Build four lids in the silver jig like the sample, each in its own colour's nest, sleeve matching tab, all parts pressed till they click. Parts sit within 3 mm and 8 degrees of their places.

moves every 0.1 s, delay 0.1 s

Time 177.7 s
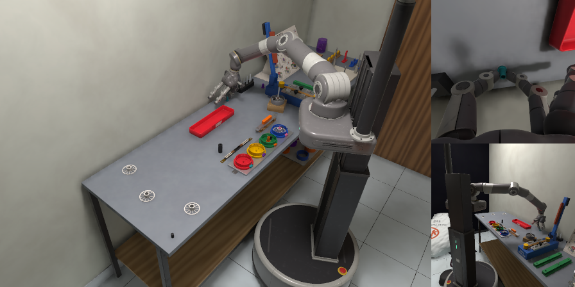C539 R513781715481598507425490435012t500481676i530625657m500516678r470625657e585667645

R500485500t500507497i500493506m500487494r500493506
R501475493t500508497i500492506r500493506
R502469481t500509497i500492506m500488496r500492506e515462498
R503472467i500492506r500492506e519458497
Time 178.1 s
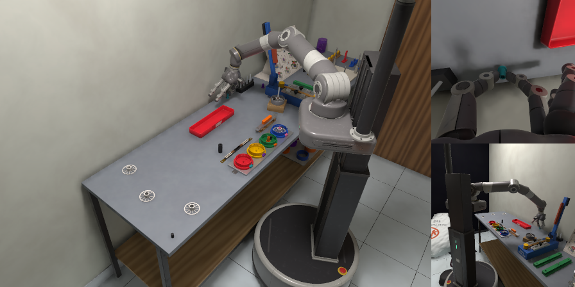C539 R514771711481598507425491435010t500481675i530616663m500514677r470617663e589656645

R505481455i500492505r500492506
R505491448i500492505m500487495r500492505
R505496443i500492505r500492505
R506499442499501500500i500492505r500492505
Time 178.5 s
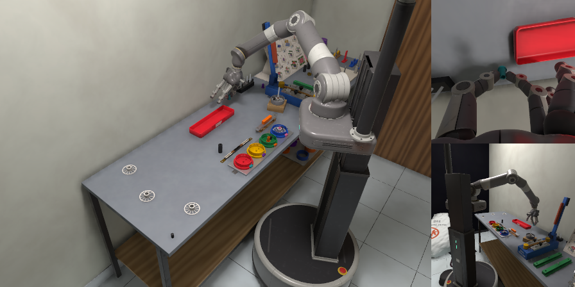C539 R516766689481598508425491435010t500482675i530607670m500515678r470607670e594637641

R507500443499504500500i500492504r500492504
R506500444499509499500i500491504
R505501444499515499500i500493504r500496502
R505501444499518500500r500495502
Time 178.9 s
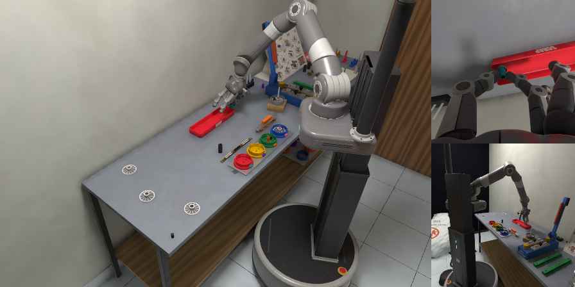C539 R519766664483598510416491446010t500482675i530597675m500515678r470599674e587621630

R505500448499518500500e468472466
R505499453499517499500e466477464
R504500457499516499500e465481463
R503500460500514500500e468485464
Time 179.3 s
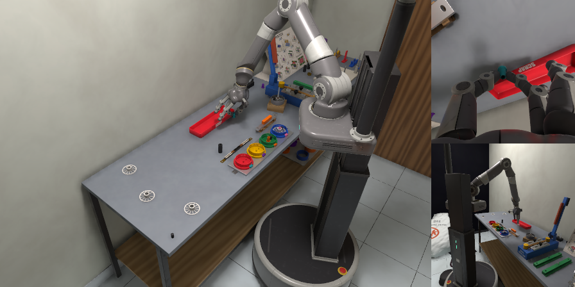C539 R521766645485598514406490467010t500482675i530595676m500515678r470595676e576612618

R504501462500513499500e470488463
R504501463499513499500
R503500463500513499500
R503500463500513499500
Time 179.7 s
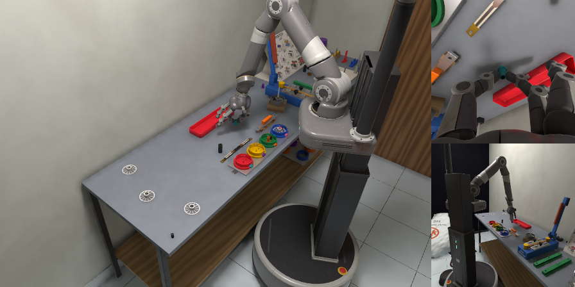C539 R523766626489598516401490489010t500482675i530595676m500515678r470595676e559605595

R503500463500513500500
R504500462500513500500
R504500460500514499500
R504501457500515499500
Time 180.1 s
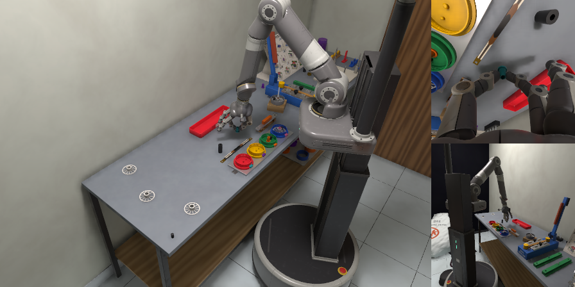C539 R525766609492598518401490511010t500482675i530595676m500515678r470595676e550603575

R504501454500516500500
R505500450500517500500
R505500445500519499500
R505501443500520499500
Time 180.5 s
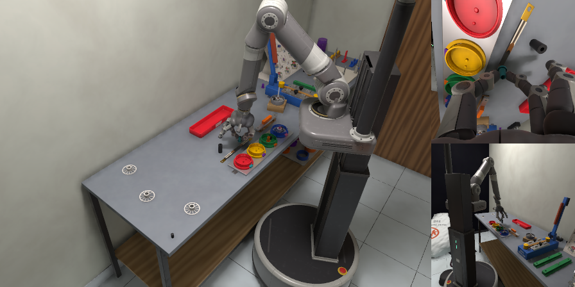C539 R527766586498598520408490537010t500482675i530595676m500515678r470595676e546603553

R506502446500519500500
R505504452500517500500
R503507465499512500500
R502510480499508500500
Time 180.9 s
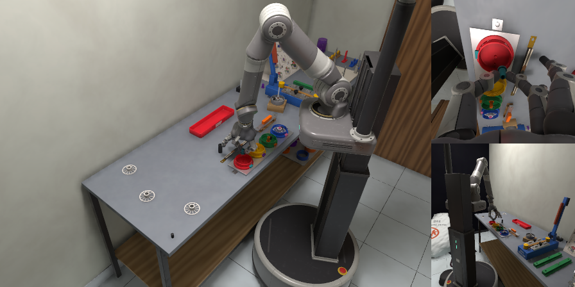C539 R530768566503598520420490560010t500482675i530595676m500515678r470595676e547604537

R501508492
R500503498
hold
hold
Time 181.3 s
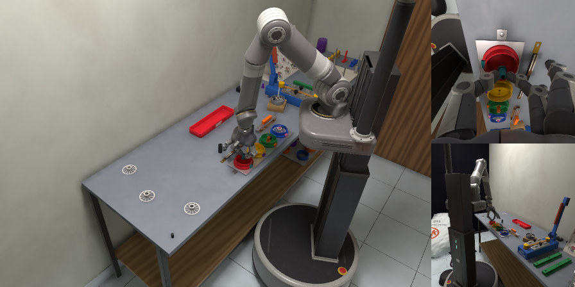C539 R530770563503598520422490562010t500482675i530595676m500515678r470595676e545606535

hold
hold
hold
R500506500499500499500
R501511500
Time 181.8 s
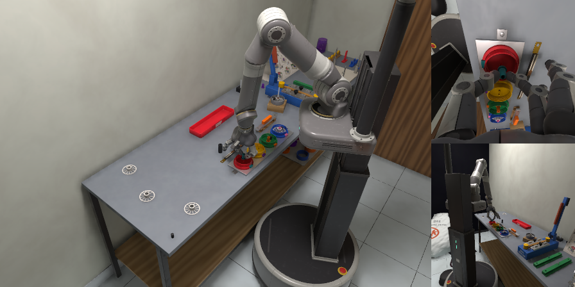C539 R530770563503598519422491562010t500482675i530595676m500515678r470595676e544607536

R500510500
R500507499
R501505500
R500504500
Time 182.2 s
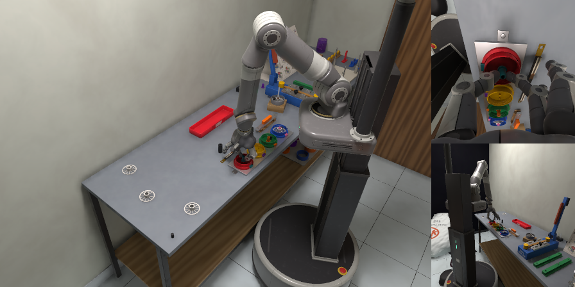C539 R530774563504598519422492562010t500482675i530595676m500515678r470595676e541610536

R499503500
hold
hold
hold
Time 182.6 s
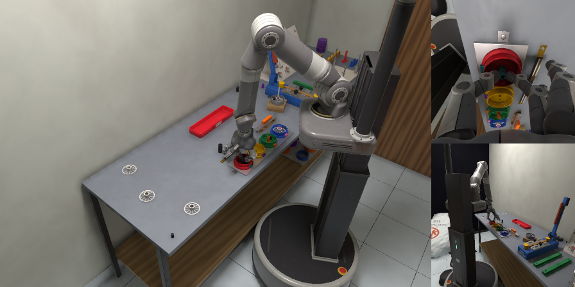C539 R530775563504598519422491562010t500482675i530595676m500515678r470595676e541611536

Rt500504499m500493498
Rt500499500m500499500
Rt500498500m500501500
Rt500497500m500503500
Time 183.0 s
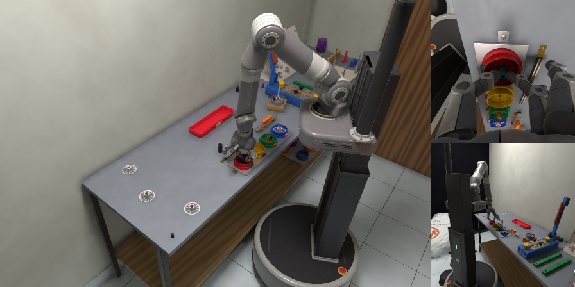C539 R530775563504598519422491562012t500481676i530595676m500515678r470595676e541611536

hold
hold
Ri500510495m500502500r500510495
Ri500517491m500502500r500519489
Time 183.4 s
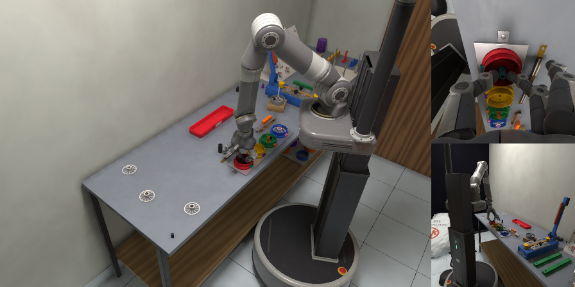C539 R530775563504598519422491562016t500478676i530595676m500518678r470595676e541611536

R500497500t500499500i500521487m500502500r500520488
R500491500i500518487r500519487
R500488500498500502500i500513489m500501500
R500488501495500505500i500509493r500509493
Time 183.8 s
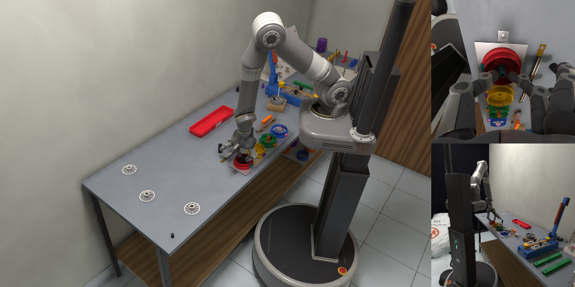C539 R530773563504598518422491562019t500478676i530617663m500520678r470618662e543607537

R500491502494500505500i500505496
Ri500503498
R500499500
Rr500501499
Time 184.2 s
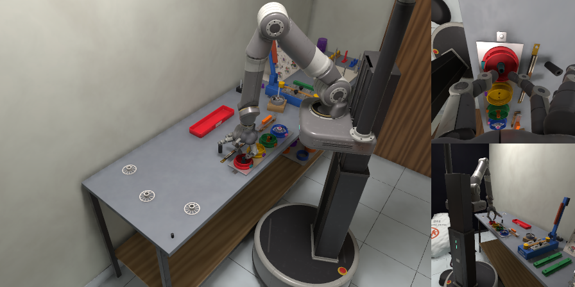C539 R530770564499599512423491563019t500477676i530625657m500520678r470624658e546604544

hold
Rt500504500m500495500
R501501500
Rt500504500m500495500
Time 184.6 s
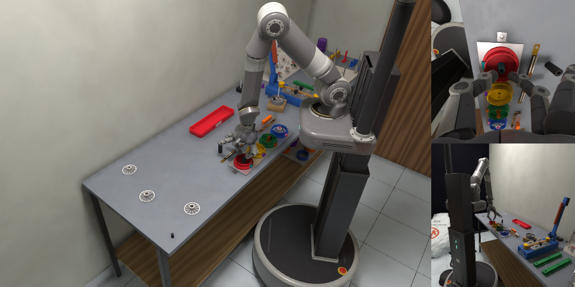C539 R530770564499599512423491563016t500479676i530624658m500518678r470625657e545604544

R500501500t500504500m500495500
Rt500504500m500495500
Rt500504500m500495500
Rt500504500m500495500
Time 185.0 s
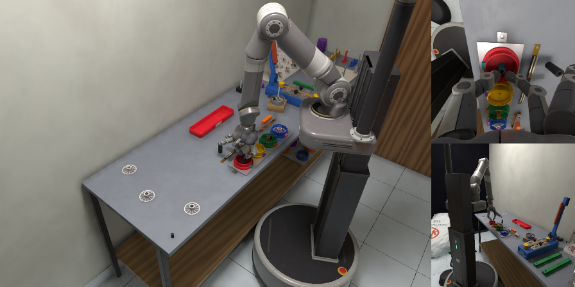C539 R530770563499599512423491563006t500483676i530624658m500513678r470625657e545604544

Rt500504500m500495500
R500502500t500504500
R501505500t500504500
R501508500t500502500
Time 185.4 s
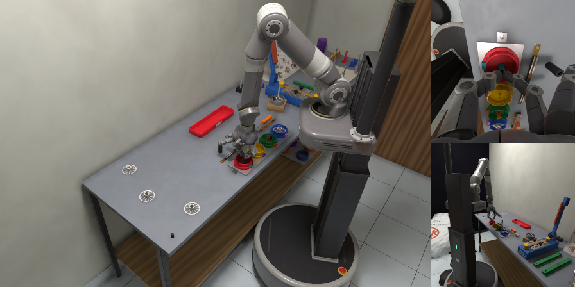C539 R530771563499599512423491563000t500487676i530624658m500508679r470625657e544605543

R502509501t500507497i500499501m500486494r500497502
R503511500t500510495i500493506m500482491r500493506
R504515500t500522489i500492506m500466480r500493506
R504517500t500530482i500491507m500453467r500492506
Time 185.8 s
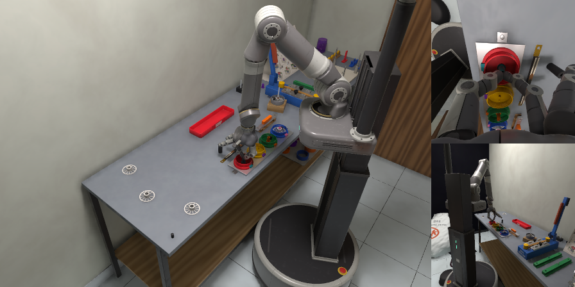C539 R530772564498599512423490563000t500490674i530621661m500508677r470621660e543607543

Ri500492506r500492506
Rt500527484i500492505r500492506
Ri500492505r500492505
Ri500492505r500492505
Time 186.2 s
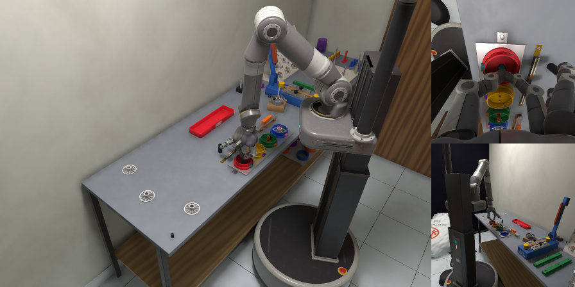C539 R530773564497599513423490563000t500491673i530612667m500509676r470613666e543607543

Ri500492505r500492505
Ri500492505r500492505
R503513500t500523487i500496502m500457473r500496502
R502508500t500507495i500509494m500479489r500508495
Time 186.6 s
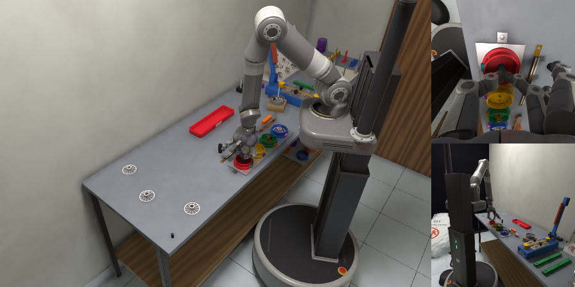C539 R530773564497599513423490563000t500491673i530601674m500508676r470602673e543607542

R501501500t500487501i500516490m500508499r500519487
R501494500t500480503i500516489m500519502r500519487
R498486497i500515488r500515489
R493479491i500511491r500508493
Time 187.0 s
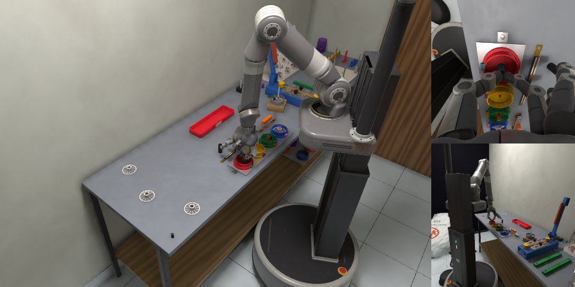C539 R530771563499599512423491563015t500480675i530615665m500518677r470619662e546604543

R485481480
R475488467499500500500t500497500m500502500
R469494457r500501499e501500486
R466498453499500500500e497506482
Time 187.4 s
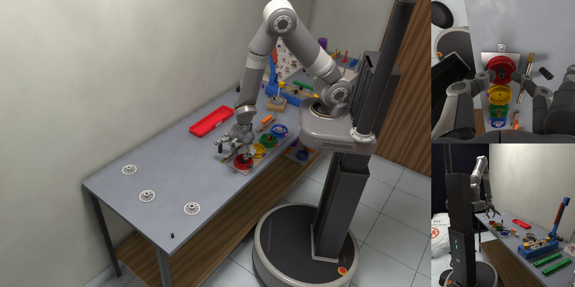C539 R522764552498599512423491563032t500471676i530625657m500527678r470624657e550600539

R465500452499500501500e495509479
R464500451
R464500452499500501500
R465500452498500501500
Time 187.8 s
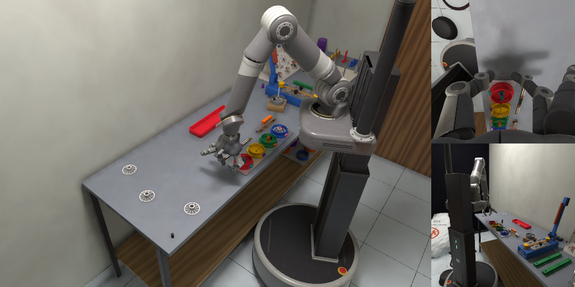C539 R506763530498599511423491563033t500471676i530625657m500527678r470625657e548605529

R465500452
R465500452499499501500
R465501452498499501500
R465501452
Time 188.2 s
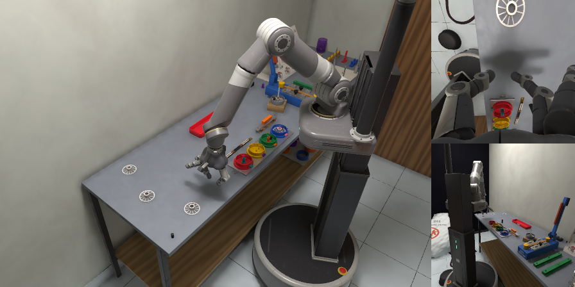C539 R491763508497600509423492563033t500471676i530625657m500527678r470625657e544613520

R464500453499500502500
R465500452499500502500
R465500452
R465500453498500501500
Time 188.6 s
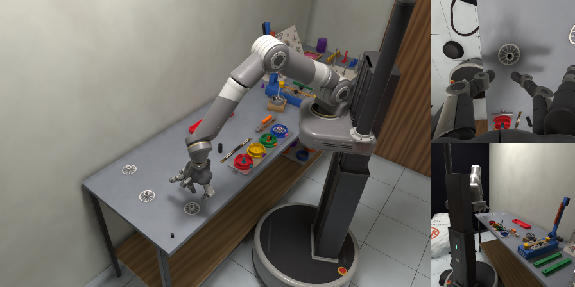C539 R475763486496600508423492563033t500471676i530625657m500527678r470625657e539626510

R465501454
R467503457
R470507459498499502500
R474515465
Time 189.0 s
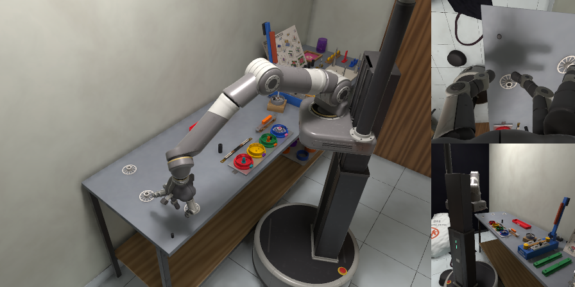C539 R460764466496600507423493563033t500471676i530625657m500527678r470625657e535645503

R479521473
R488524485
R495522495
R498512500
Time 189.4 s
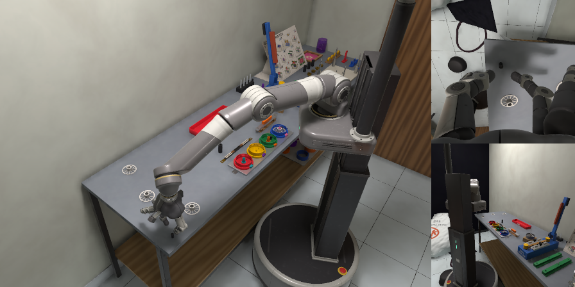C539 R453774456496600506423493563033t500471676i530625657m500527678r470625657e532663499

hold
R500500501499500501500
hold
hold
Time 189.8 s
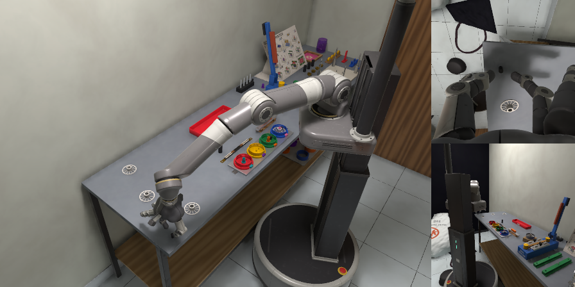C539 R453776456494600505423493563033t500471676i530625657m500527678r470625657e532662499

R500499500
hold
hold
R500501500t500501500m500499500
R501506500t500505500m500495500
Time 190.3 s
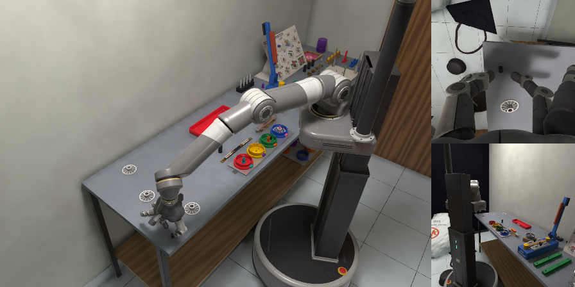C539 R453776456494600505423493563033t500471676i530625657m500527678r470625657e532662499

R502512499
R502513499t500505500m500495500
R501511500t500505500m500495500
R500506500t500505500m500495500
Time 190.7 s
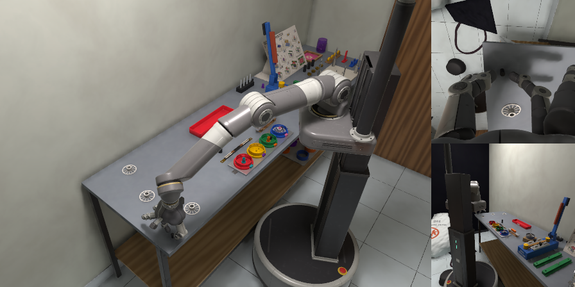C539 R454780456494600505423493563023t500475676i530625657m500522678r470625657e532665499

R500503501t500505500m500495500
Rt500505500m500495500
Rt500505500m500495500
Rt500505500m500495500
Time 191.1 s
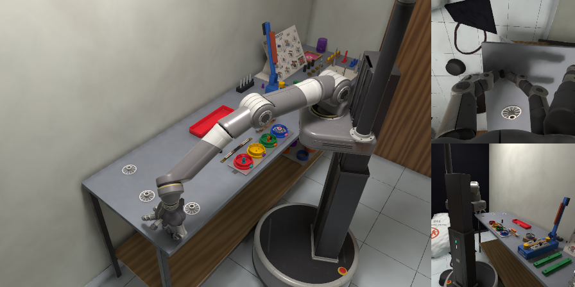C539 R454782456494600505423493563011t500482676i530625657m500516678r470625657e532666499

Rt500505500m500495500
R500498500t500502499i500499501m500496498r500499501
R500490500t500504498i500497503m500492496r500496504
R501481502t500506497i500492507m500489495r500493506
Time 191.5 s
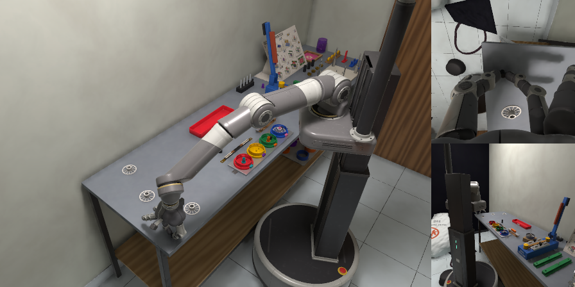C539 R454780456494600505423493563008t500483676i530624657m500514678r470624658e532665499

R507472509i500491507r500493506
R515469519t500507497i500491507r500492506
R521476529i500492506r500492506e506447514
R525487535i500492505r500492506e506453518
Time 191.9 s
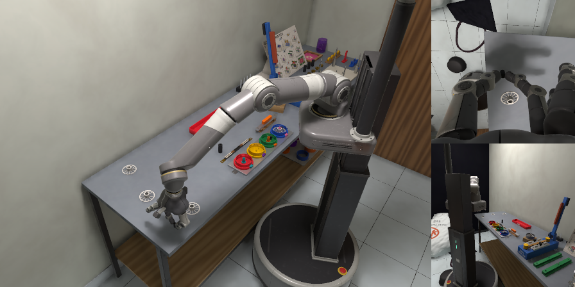C539 R458769462494600504423492563007t500484676i530615665m500513678r470616664e534650501

R528493540i500492505m500489496r500492505
R532497544i500492505r500492505
R535499547i500492505r500492505
R535500548i500492504r500492505
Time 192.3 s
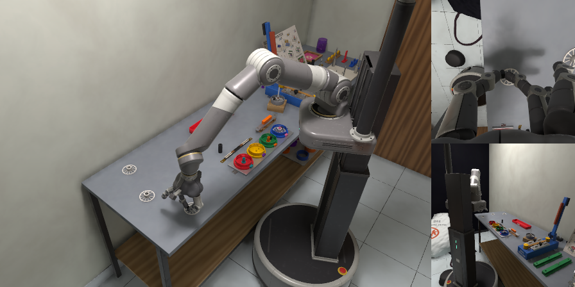C539 R471766480493600504423492563006t500484676i530606671m500513678r470606670e537630509

R535500548i500495503r500492504
R535500548i500496502r500495502
R535500547i500496501r500497501
R535501547i500498501r500496501
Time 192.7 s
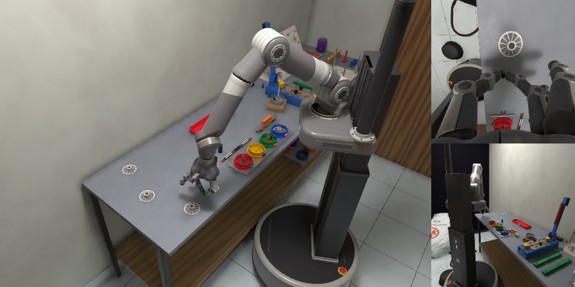C539 R488766504493600504423492563006t500484676i530598675m500513678r470598675e542614521

R534500548i500498501
R534500548i500498501
R535500548
R535500547
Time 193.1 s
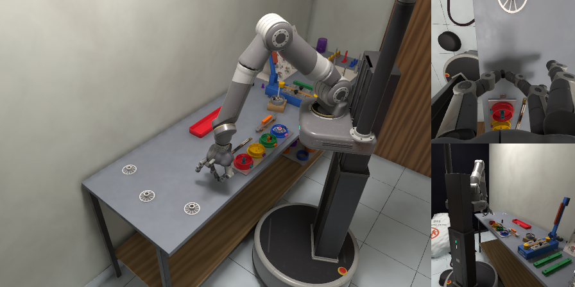C539 R504766526494600504423492563006t500484676i530595676m500513678r470594676e546606531

R534500547
R534500548
R534500548
R534500547
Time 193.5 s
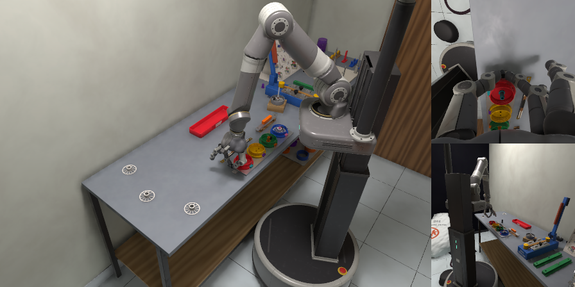C539 R519766547494600504423492563006t500484676i530594677m500513678r470594676e548602544

R533502544
R529503540
R523505532501501499500
R515509521
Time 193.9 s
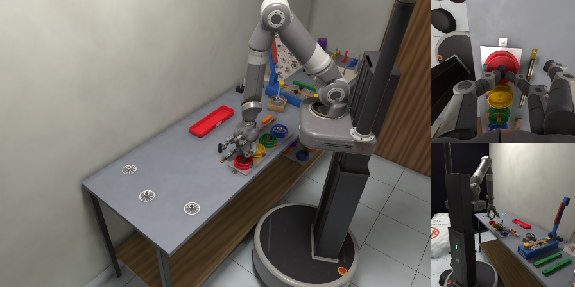C539 R532768565494600505423493563006t500484676i530594677m500513678r470594676e548601556

R507509510
R502505503500499500500
hold
hold
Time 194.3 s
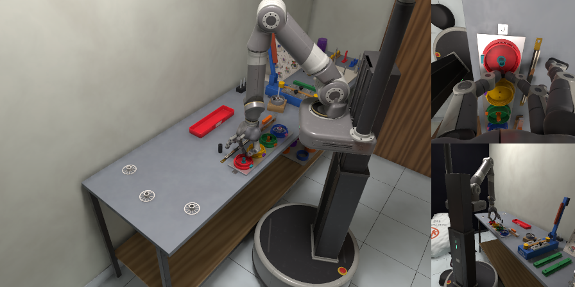C539 R534770568494600505423493563006t500484676i530594677m500513678r470594676e546603558

hold
R500500500
hold
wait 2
R501507500
